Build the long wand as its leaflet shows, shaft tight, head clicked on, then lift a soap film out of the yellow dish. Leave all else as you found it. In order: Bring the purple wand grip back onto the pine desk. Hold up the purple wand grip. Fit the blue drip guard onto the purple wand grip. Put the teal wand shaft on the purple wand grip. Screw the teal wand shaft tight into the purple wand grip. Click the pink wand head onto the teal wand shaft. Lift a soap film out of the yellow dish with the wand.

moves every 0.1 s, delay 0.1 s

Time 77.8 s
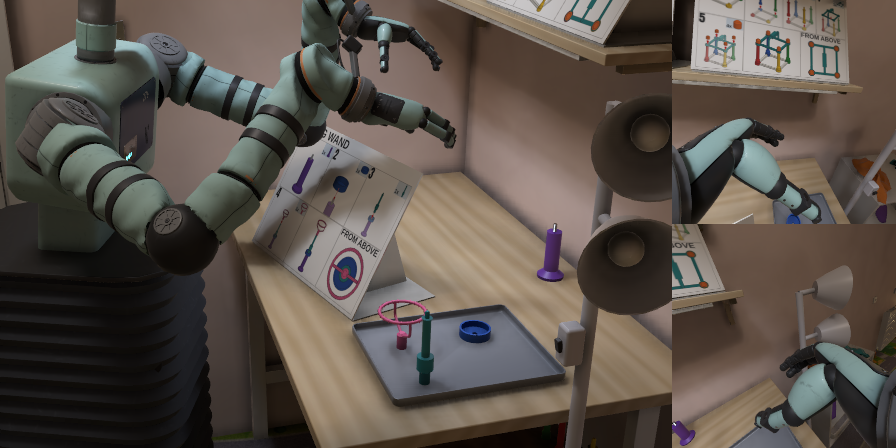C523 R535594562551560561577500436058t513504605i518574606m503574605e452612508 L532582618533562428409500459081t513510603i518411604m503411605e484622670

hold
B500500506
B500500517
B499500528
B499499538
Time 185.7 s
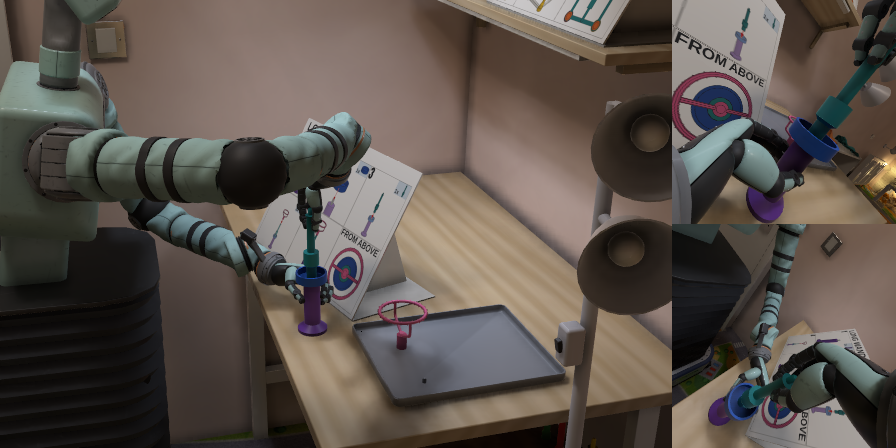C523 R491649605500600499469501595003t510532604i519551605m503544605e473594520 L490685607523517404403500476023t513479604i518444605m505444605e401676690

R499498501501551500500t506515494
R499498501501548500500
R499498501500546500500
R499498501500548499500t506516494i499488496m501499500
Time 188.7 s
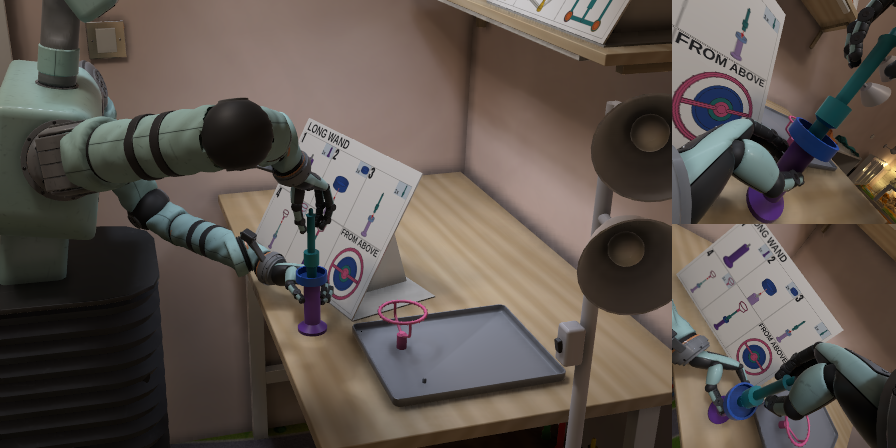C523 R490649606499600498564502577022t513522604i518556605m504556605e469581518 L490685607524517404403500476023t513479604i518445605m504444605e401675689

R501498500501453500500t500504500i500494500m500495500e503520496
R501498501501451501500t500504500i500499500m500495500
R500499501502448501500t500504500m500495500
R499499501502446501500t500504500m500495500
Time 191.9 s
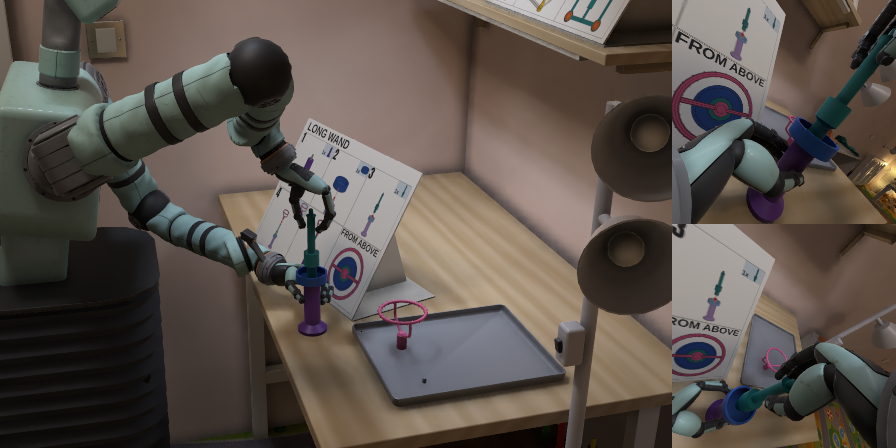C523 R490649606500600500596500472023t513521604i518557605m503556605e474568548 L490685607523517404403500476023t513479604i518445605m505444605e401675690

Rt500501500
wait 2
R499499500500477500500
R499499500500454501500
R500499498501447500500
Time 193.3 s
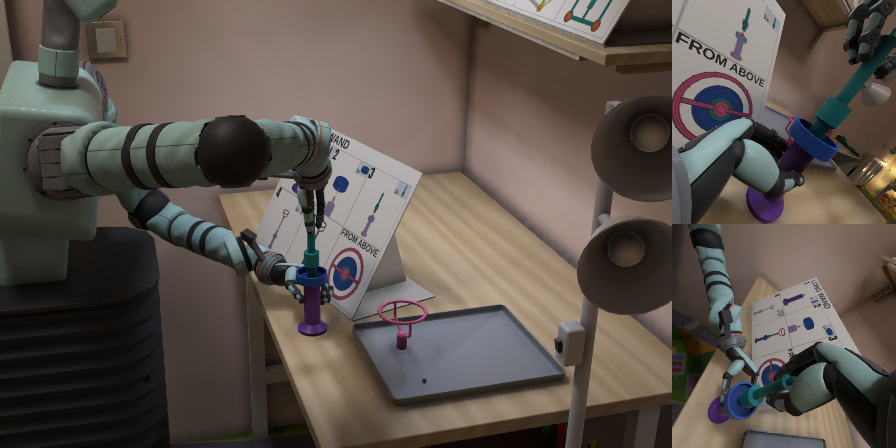C523 R491649605500600498507502600013t513527604i518552606m503552605e468586515 L490685607524517404403500476023t513479604i518445605m504444605e401675690

R499498501502445501500t500504500m500495500
R499498501501445501500t500504500m500495500
R499498501500446501500t499500500m500495500
R499499501500467501500m500495500
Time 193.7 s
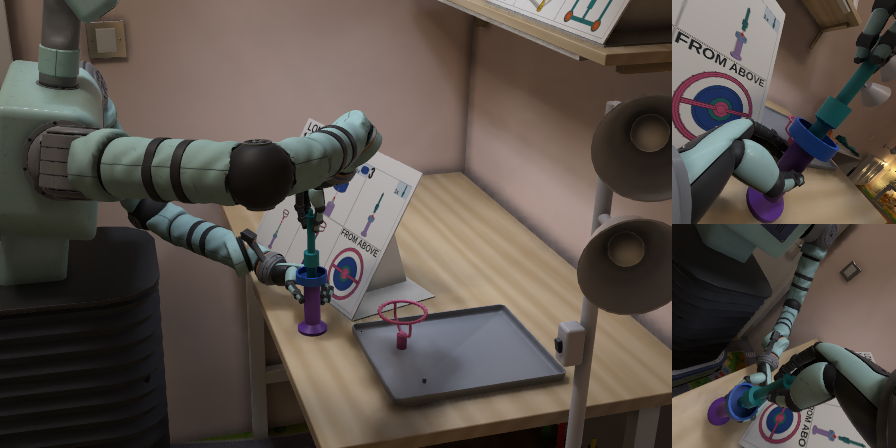C523 R491649605500600500431500572008t513530605i518553606m503547605e475596524 L490685607524517404403500476023t513479604i518445605m505444605e401675689

R499499501500510500500t500504499i500496499m500500499
R498499499499542499500t501512496i500492497m501498498
R498499498499553500500t502518493i499489496m501497497e483485467
R499499499500555500500t503518493i499489496m501495497
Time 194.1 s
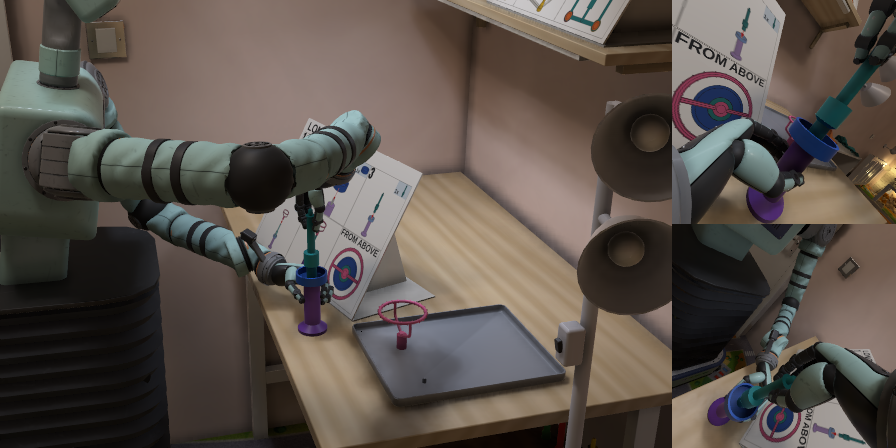C523 R490649606500600499450501586005t511531604i518551605m503545605e475597524 L490685607523517404403500476023t513479604i518445605m505444605e401675689

R500499500500555499500
R499498501500553499500t505516494m500495498
R498498501501550500500
R499498501501548500500
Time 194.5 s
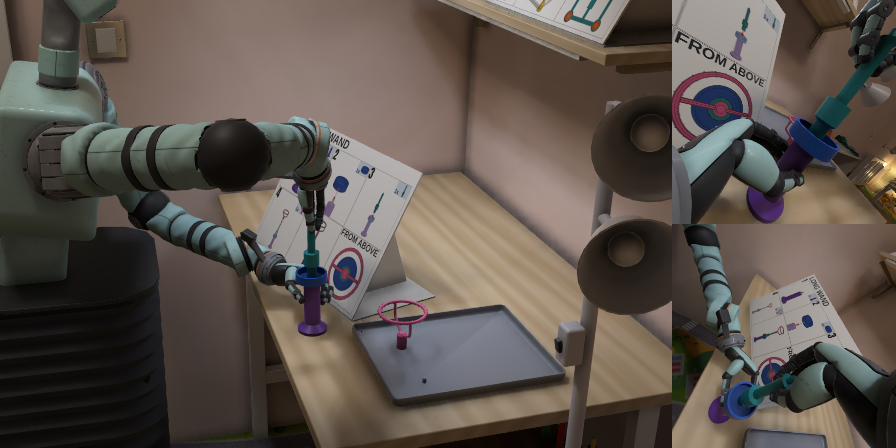C523 R490649605500600498529502596004t511531604i518551605m504544604e468586515 L490685607523517404403500476023t513479604i518445605m505444605e401675690

R499498501501549499500
R500498502500551498500
R500498502500553499500t505517493i499489496m500498499
R500498502500554499500e516481549 Le500500500
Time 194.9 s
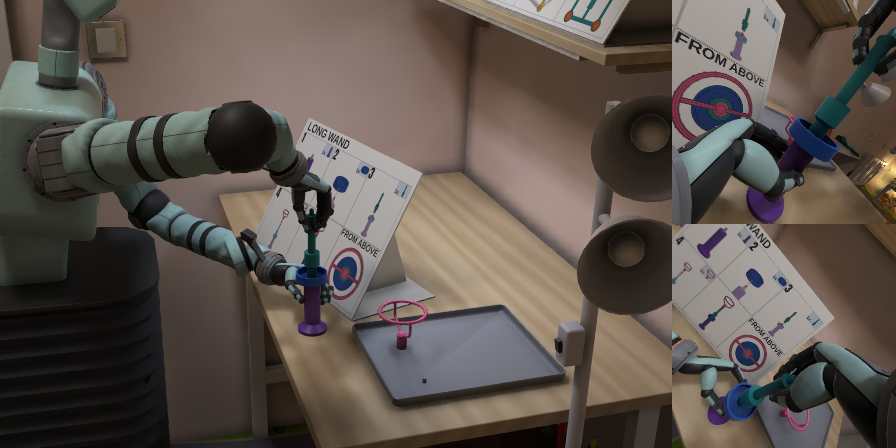C523 R490649605498600500587501549003t511532604i518551605m504542604e471582521 L490685607523517404403500476023t513479604i518444605m505444605e401675690

R500498502499554499500
R500498501498551498500t504513496i499491498m500499500e505470560
R500497500498532498500t502504499i500497499m500499500
Rt500499500i500501500m500501500
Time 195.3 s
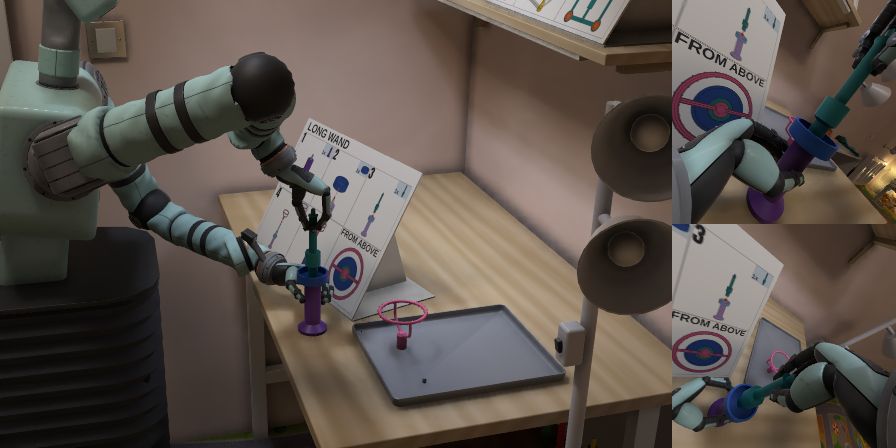C523 R490649606500600501597500476003t511531604i518552605m503543604e475572543 L490685607523517404403500476023t513479604i518444605m504444605e401675690

Rt500499500
Rt501499500i500502500m500503500
Rt501499499i500503500m500503500
Rt501496499i500506500m500509500
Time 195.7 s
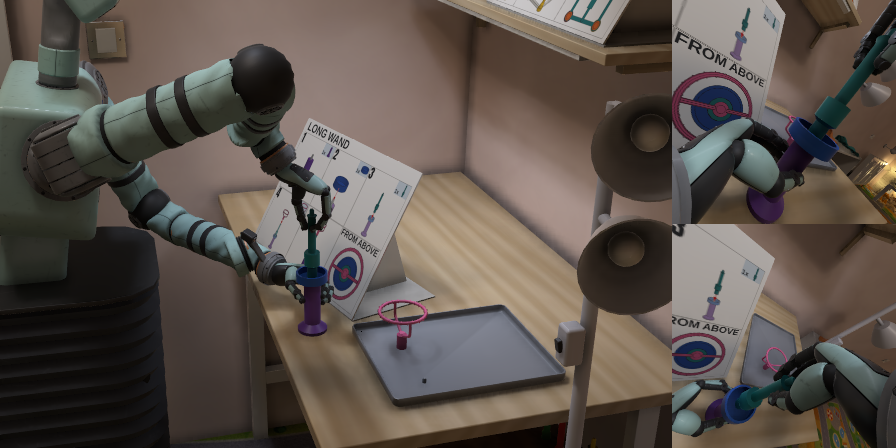C523 R490649606500600500596500472009t510527605i518553605m503544604e475570547 L490685607523517404403500476023t513479604i518444605m504444605e401675690

Rt502495499m500511501
Rt502494500i499503500 Lt504456476
R499499500t502497500i499499500
hold
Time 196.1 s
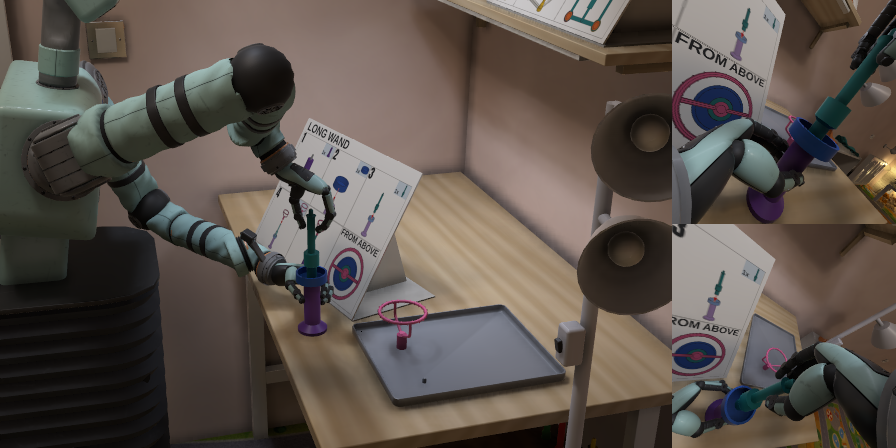C523 R490649606500600500596500472022t512522604i518558605m503555605e475570547 L490685607523517404403500476023t513479604i518445605m505444605e401675690

Rt500501500
hold
Rm500501500
hold
R499499500500497500500
R499499500500477500500
R499499500501456501500
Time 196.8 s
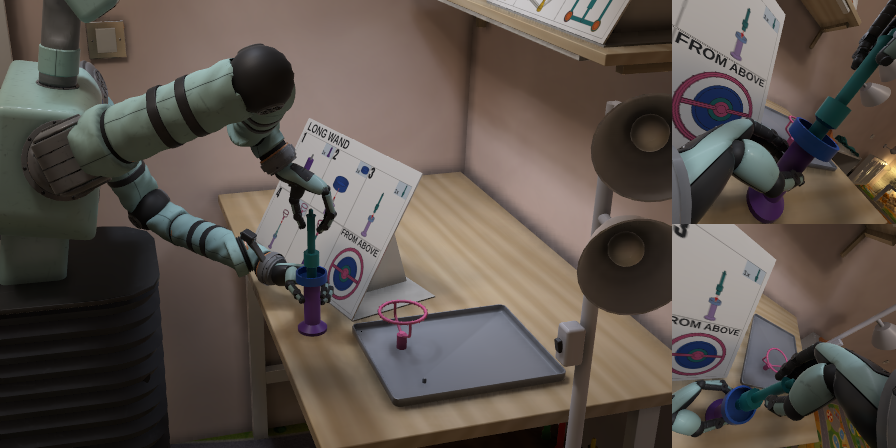C523 R490649606500600500597500474022t513522604i518556605m503557605e475570546 L490685607523517404403500476023t513479604i518445605m505444605e401675690

R500499498501448501500e492527444
R500499498501446500500
R499499500501446500500
R499499500501448500500t500501500i500499500m500499500
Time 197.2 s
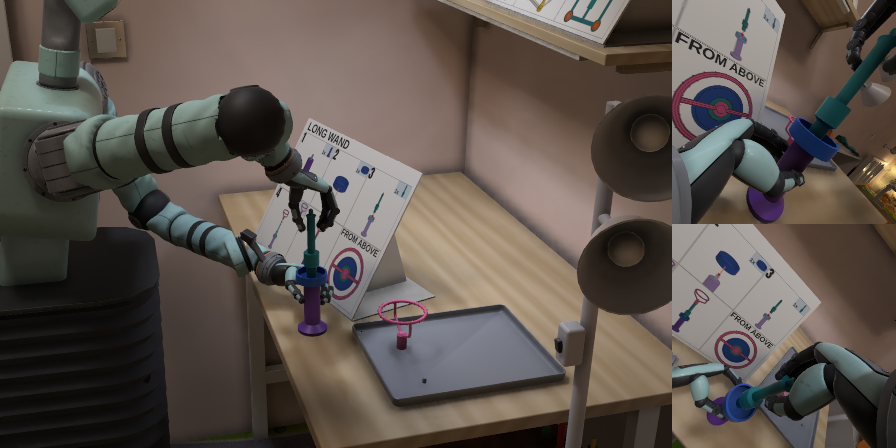C523 R490649606499600499589501546022t513522604i517556605m503557605e472580525 L490685607524517404403500476023t513479604i518445605m505444605e401675690

R500499500501450500500t500504500i500496500m500496500
R501499500501453500500
R501498500501454500500i500496500m500496500e503517498
R500498500501451501500t500503500i500496500m500496500
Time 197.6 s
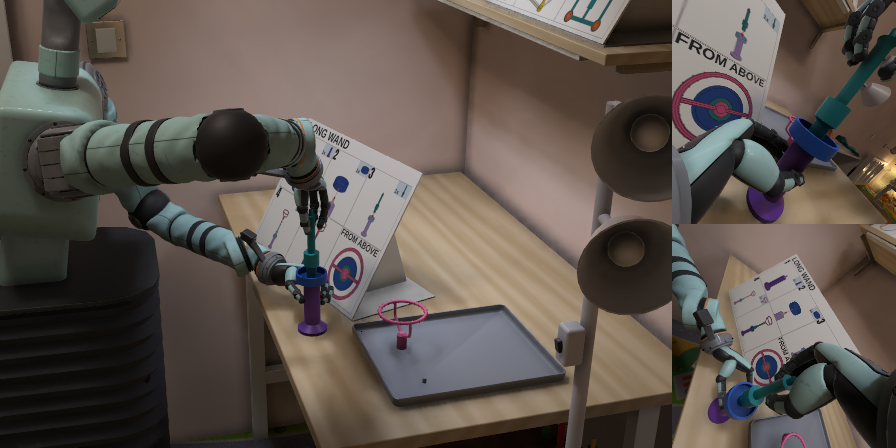C523 R490649606500600498533502595016t513525604i517553605m503554605e468584516 L490685607524517404403500476023t513479604i518445605m505444605e401675690

R500499501501448501500i500501500m500496500
R499499501501446501500t500503501i500501500m500496501
R499499501501446502500t500503501m500496501
R499498501500446501500t500504500m500495500
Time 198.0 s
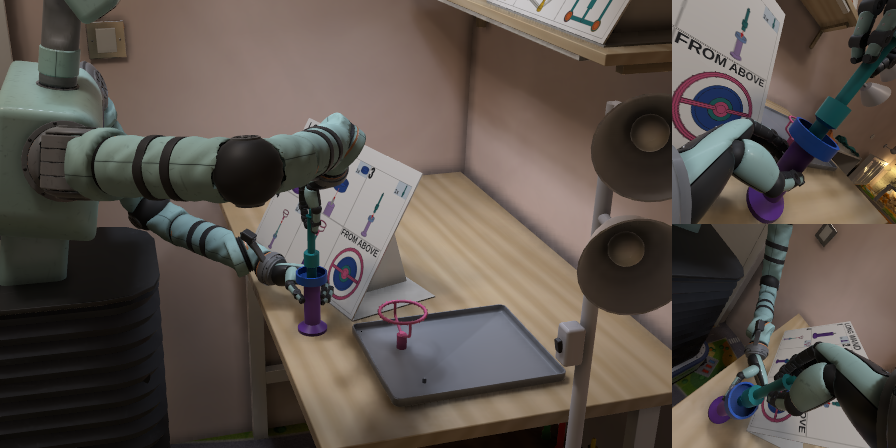C523 R491649605501600499456501590011t513528604i518554606m503549605e473594521 L490685607524517404403500476023t513479604i518445605m505444605e401675690

R499499501500467500500t500506500m500499500
R499499501500510500500t500504499i500497499m500498499e498497495
R498499499499542500500t501510497i500493498m501497498
R498499498499553500500t502515494i500490497m501494497
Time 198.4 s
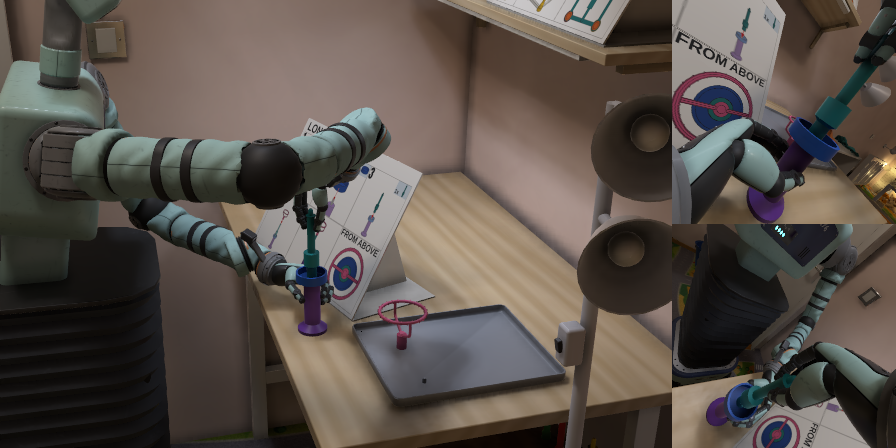C523 R491649606500600500426500568007t513530605i518554605m503547606e477597528 L490685607523517404403500476023t513480604i518445605m505444605e401675690

R499499499500555500500t503518492i499489496e482480472
R500499501500553499500t504517493
R499498501501551499500i499488496m500495498
R498498501501548500500
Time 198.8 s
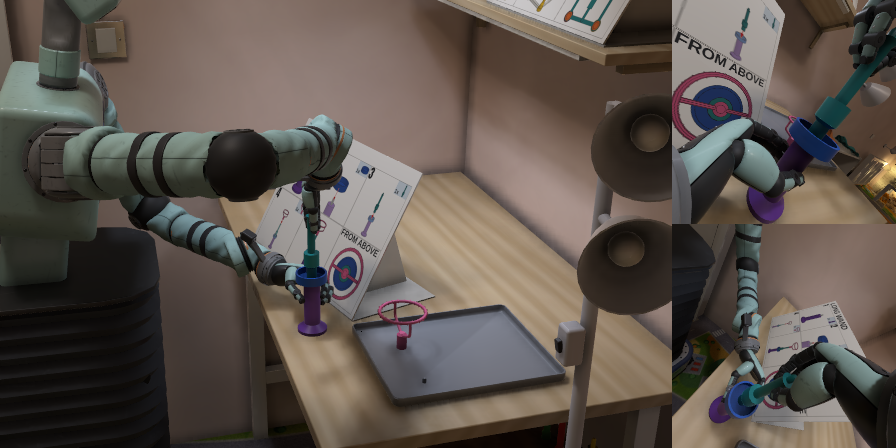C523 R491649605500600498498502600003t511533604i518552605m504544604e470589516 L490685607523517404403500476023t513479604i518445605m505444605e401675690

R498498501501546500500m500497499
R499498502501548499500
R500498502500550499500
R500498502500553499500t506517493m500499499
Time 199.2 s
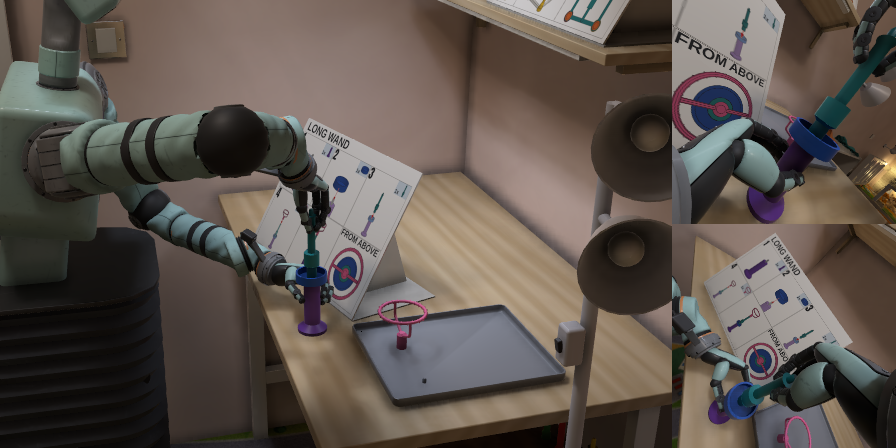C523 R490649605499600499566501575002t511533604i519552605m504542604e469582517 L490685607523517404403500476023t513479604i518445605m505444605e401675690

R500498502500554499500
R500498501499554499500e512475557
R500498501498553499500t505515495i499489497m500499500e505467563
R499498501498536499500t502506498i499495499
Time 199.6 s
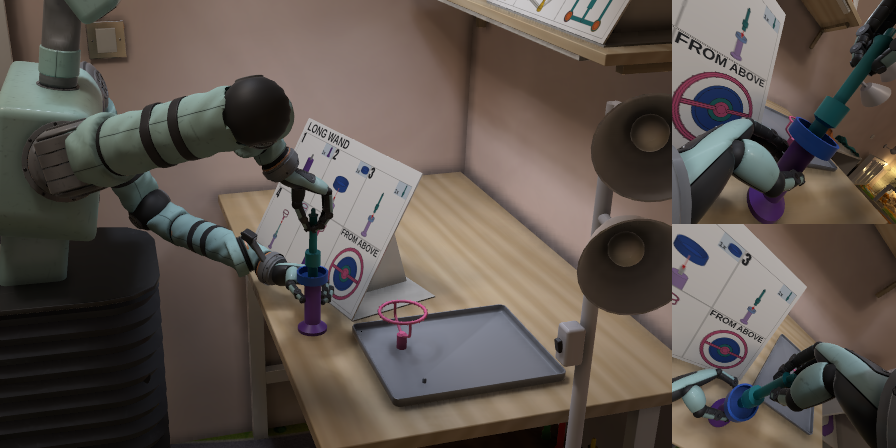C523 R490649606499600501600501504002t511533604i519552605m503542604e475575536 L491685607524517404403500476023t514479604i518444605m505444605e401675690

R499498500498514499500t500499500i500501500m500501500
hold
Rt501499500i500502500m500502500
Rt501499500i500503500m500503500
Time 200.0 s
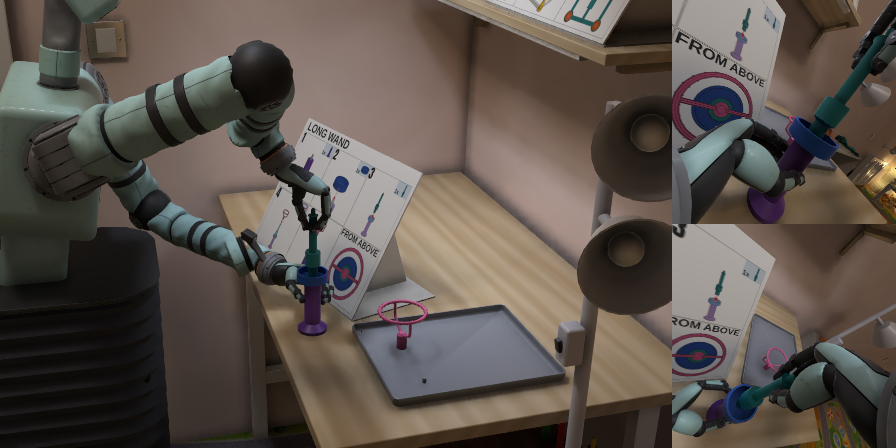C523 R490649606500600500596500472006t511530605i519553605m503543604e475569547 L490685607523517404403500476023t514479604i518444605m505444605e401675690

Rt501496499i500505499m500506500
Rt501493500i500506500m500514501
Rt502493499i499503500m500511501
Rt502495500i499500501 Lt503456476i497531484
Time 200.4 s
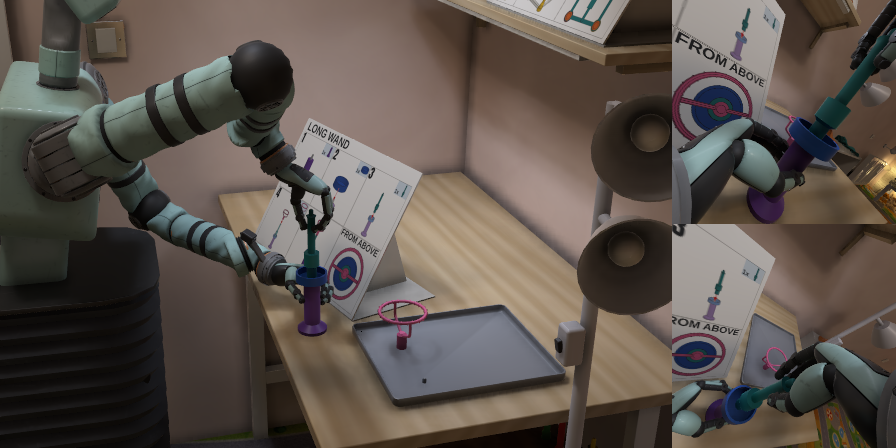C523 R490649606500600500596500472016t511525604i519558605m503550604e475569548 L490685607523517404403500476023t514480604i518445605m505444605e401675690

Rt501499500i499498500
Ri500498500
hold
Li496530485
hold
R499499500500499500500
R499499500500481500500
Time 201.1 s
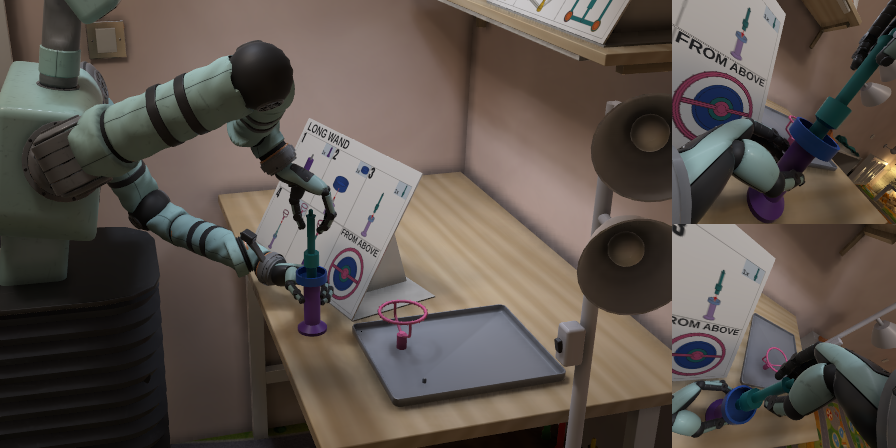C523 R490649606500600500596500472023t513522604i518557605m503557605e475569548 L490685607524517404403500476023t514480604i519445605m505444605e401675690

R500499500501459501500
R500499499501449501500
R499499498501446500500e488524446
R499499499501446500500
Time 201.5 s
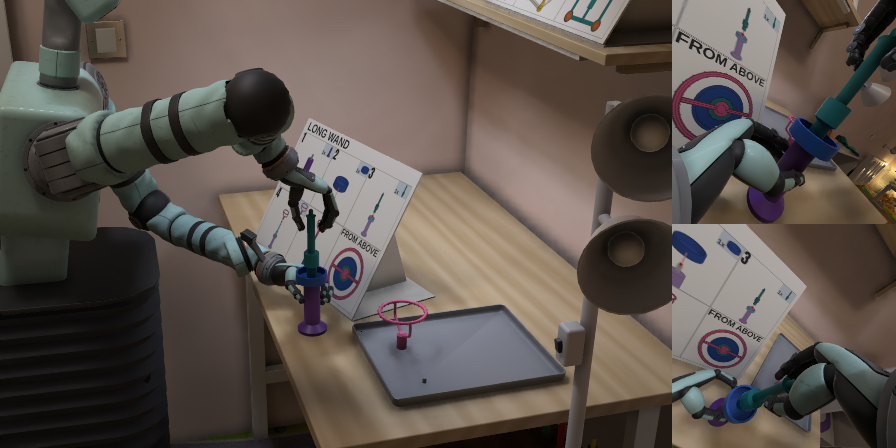C523 R490649606499600499598501522023t513522604i518557605m503557605e474577532 L490685607524517404403500476023t514480604i519445605m505444605e401675690

R499499499501447500500t500501500i500499500
R500499500501449500500t500505500i500495500m500496500
R500498500501453500500
R501498500501454500500t500504500i500495500m500496500e502517496
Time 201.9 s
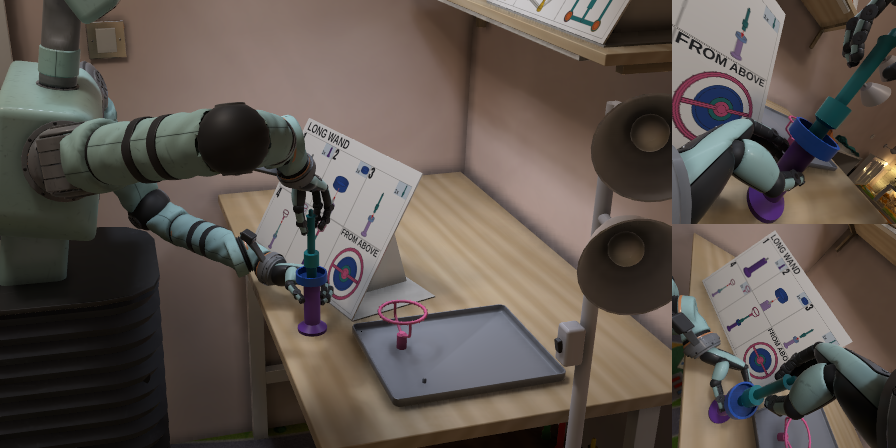C523 R490649605500600498552502586020t513523604i518555605m503556605e468582517 L490685607524517404403500476023t514479604i519445605m505444605e401675690

R501499501501452501500t500504500i500494500m500496500
R500499501501449501500t500504500i500499499m500496500
R499498501502447501500t500504500i500500499m500496500
R498498501501446502500t500499500m500496500
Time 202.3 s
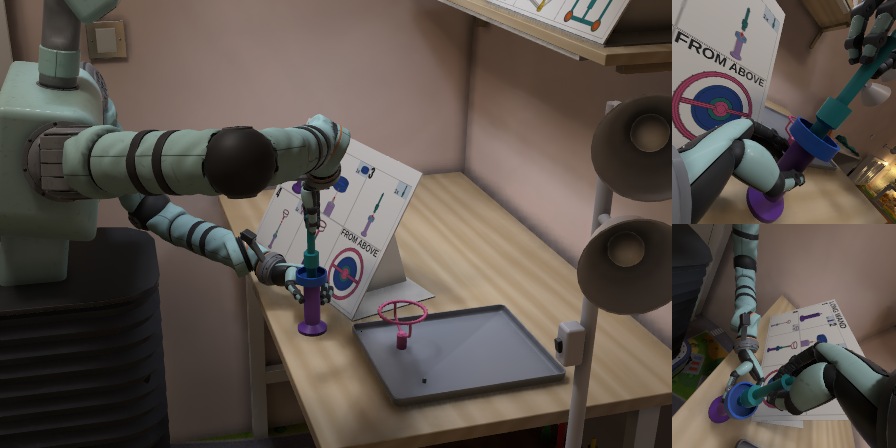C523 R491649605501600499480502598011t513528605i518552606m503551605e471591518 L490685607524517404403500476023t514480604i519445605m505444605e401675690

R499499501500445501500m500496500
R499499501500459500500t500502500m500501500e514506533
R499499501500501500500t501510498i499495499m500499499
R498499500499538500500t501516495i499491497m500497498
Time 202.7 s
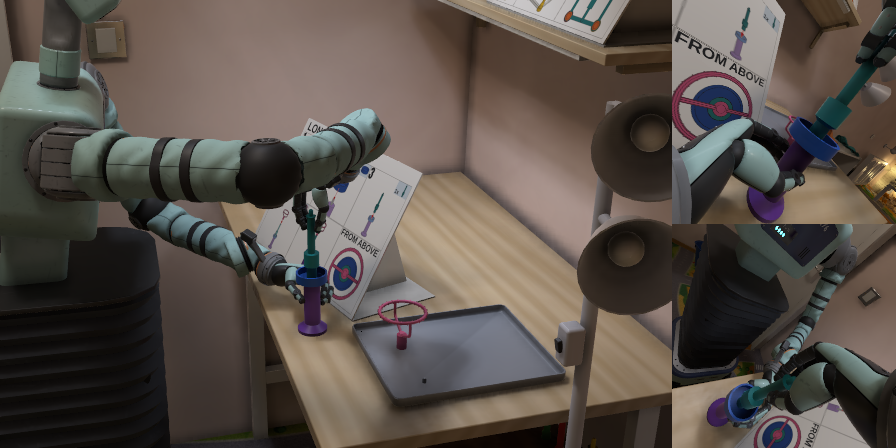C523 R491649606500600501419500558009t513528605i518553605m503547605e478597530 L490685607523517404403500476023t514480604i519445605m505444605e401675690

R498499498499552500500t502518493i499489496m500495497e483488466
R499499499500555500500t503516493
R500499501500554500500t505516494i499489496m501495498
R500498501501552499500
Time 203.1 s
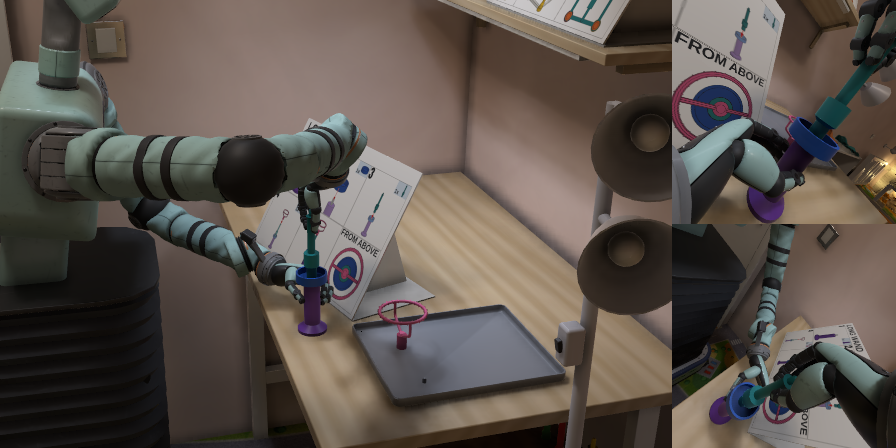C523 R490649605500600499474501597005t511532604i518551605m503547604e472592518 L490685607524517404403500476023t514479604i519445605m505444605e401675690

R499498501501549499500
R498499501501546500500
R499499501500547500500e504488511
R500498501500550499500
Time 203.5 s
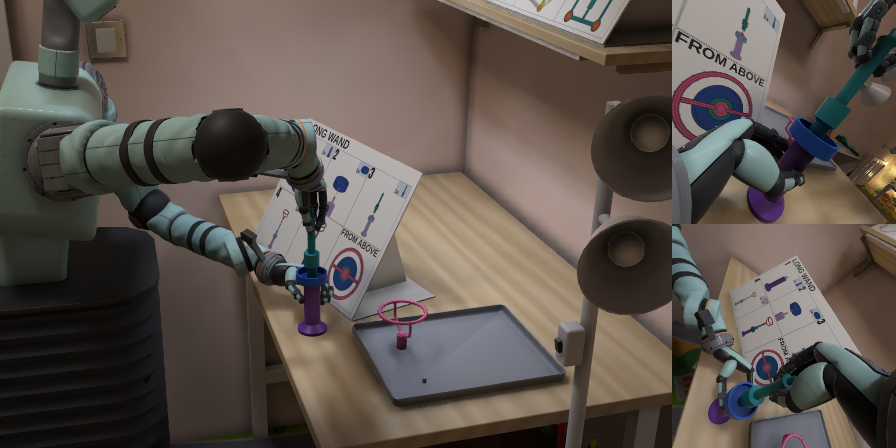C523 R490649605499600499547501588005t511531604i518551605m504546604e468583516 L490685607523517404403500476023t514479604i519444605m505444605e401675690

R500498502500552499500
R501498502500554499500
R500498501499555499500
R499498501499554499500t505516494m500497499e506470563
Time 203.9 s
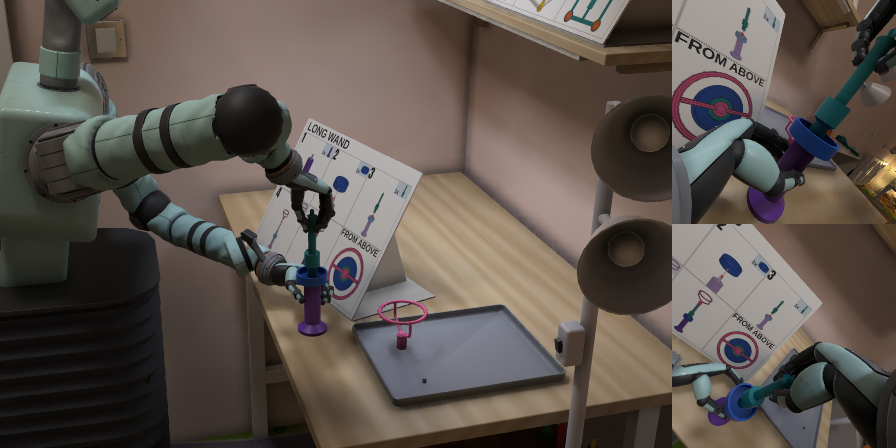C523 R490649606499600501596501528005t511531604i518551605m504546604e473578529 L490685607523517404403500476023t514479604i519444605m505444605e401676690

R500498501498540499500t503508498i500495499m500498500
R500498500498518499500t501500500i500501500m500499500
Rt502499500i500502500m500500499
Rt502499500i500503500m500502500
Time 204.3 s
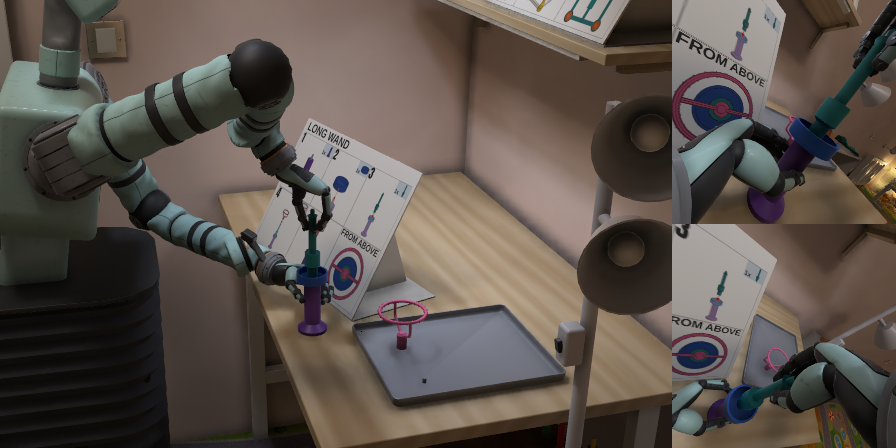C523 R490649606500600500596500472006t510530604i518551605m504546605e474569547 L490685607523517404403500476023t514479604i519444605m505444605e401675690

Rt502499500i500503500m500503500
Rt501498499i500504500m500504500
Rt502494499i500505500m500507500
Rt503494499i500503500m500507500
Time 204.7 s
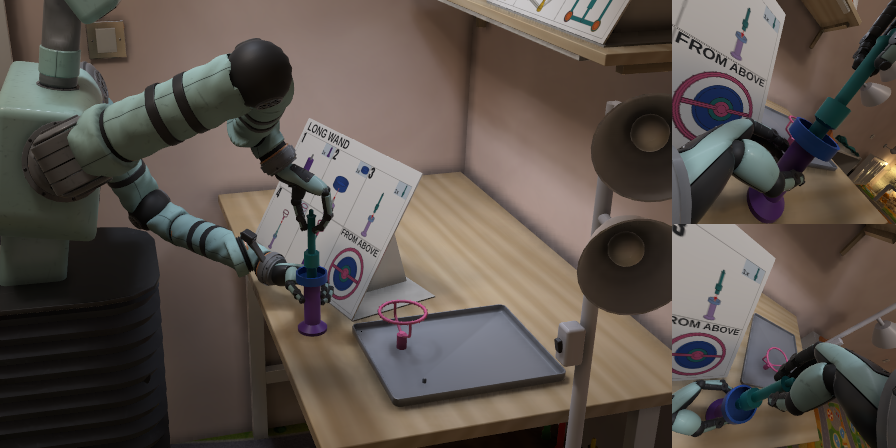C523 R490649606500600500596500472013t510526605i518554605m504549604e474568548 L490685607523517404403500476023t514479604i519444605m505444605e401675690

Rt503495500i500500501m500505501
Rt501499501m500503501
hold
hold
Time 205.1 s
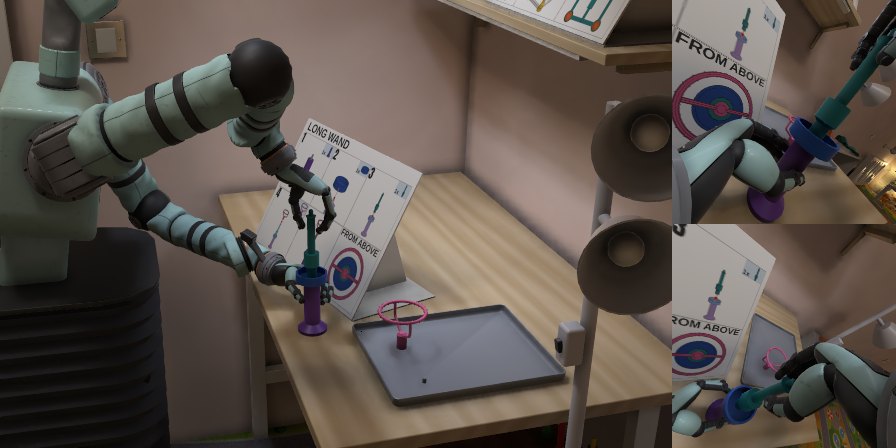C523 R490649606500600500596500472023t513521604i518556606m504556605e474568548 L490685607524517404403500476023t514479604i519445605m505444605e401675690

Ri499500500
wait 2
R499499500500488500500
R499499500500469500500
R500490499500470500500
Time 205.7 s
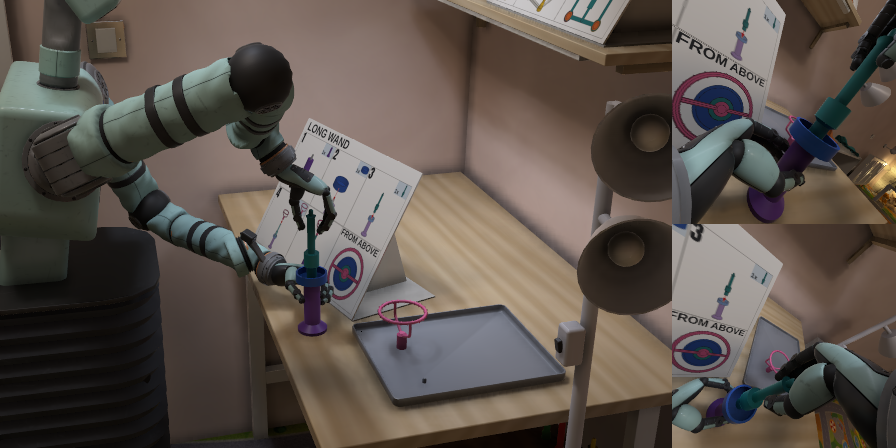C523 R490649606500600500599500486022t513522605i517556606m504556605e474570545 L490685607523517404403500476023t514479604i519445605m505444605e401675690

R500477498501486500500t500501500
R500471500504497500500t500495500i501506500m500505500
R501472500508500501500t500489500i501511500m500511500
R503479497512500503500t500487500i500513500m500513500 Li496531484m499517493
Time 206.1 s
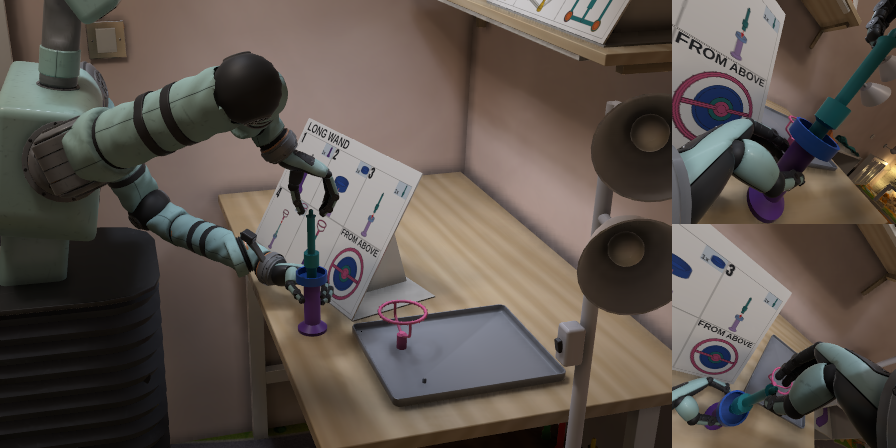C523 R491640606500600504600500507027t513520605i518559606m504559605e472570534 L490685607524517404403500476023t514479604i519444605m505444605e401675690

R505488494516500503500
R507495493518500503500
R510498492518499503500
R511502491518499503500
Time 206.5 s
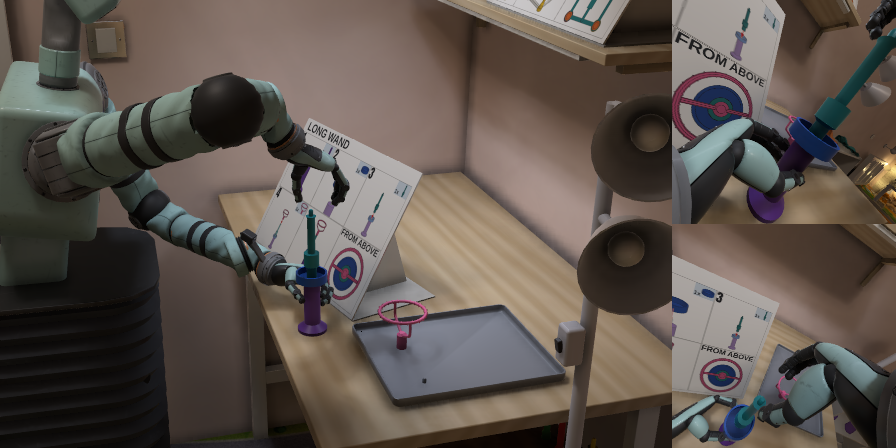C523 R493635604495596528600503507049t513509605i517570606m503570605e467573520 L490685607524517404403500476023t514479604i520445605m503444605e401675690

R510505490518498503500
R509506490516498502500
R507507492513498501500
R506509493513497502500
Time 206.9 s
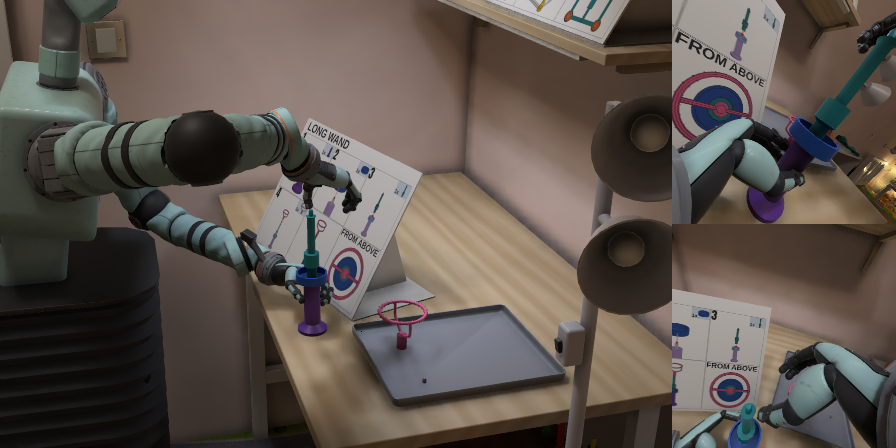C523 R498637600490586551599505511049t513509605i517570606m503570605e460581507 L490685607524517404403500476023t514479604i520445605m503444605e401675690

R506512492514496503500
R506516490516495503500
R505519490517494503500
R503521490517493503500
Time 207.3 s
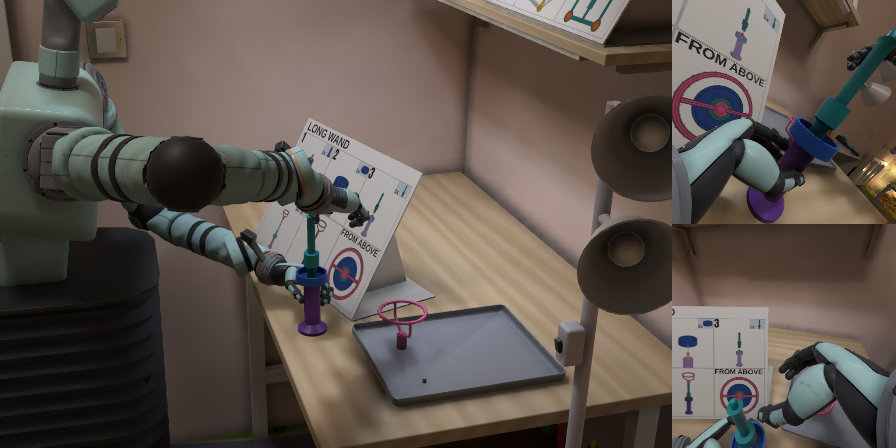C523 R501644597482572567598506520049t513509605i517570606m503570605e456587500 L490685607524517404403500476023t514479604i520445605m503444605e401675690

R502521491517492503500
R501521493517492503500e512494512
R500520495516492504500e515504513
R497520497515491505500e517513514
